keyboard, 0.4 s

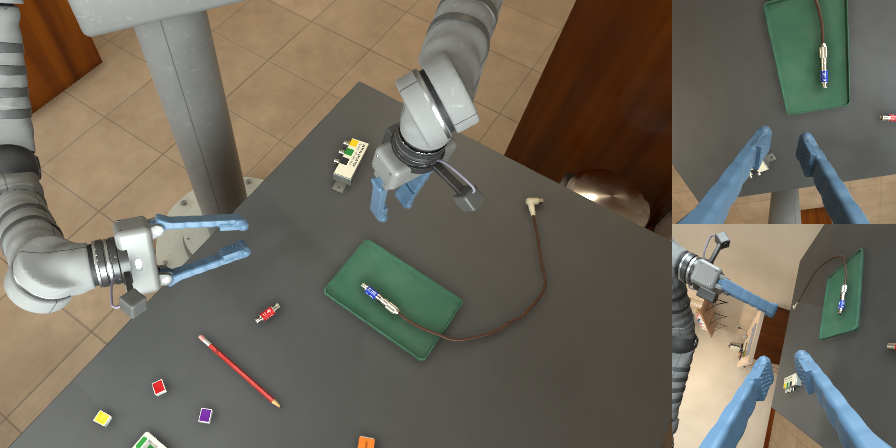R -128 676 382, 92 20 35, 2 85 -53, 26. L 99 673 442, -8 99 12, -85 -1 -53, 30. Camera 834, 2 86 51, 100 -2 0

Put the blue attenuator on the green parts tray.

esc
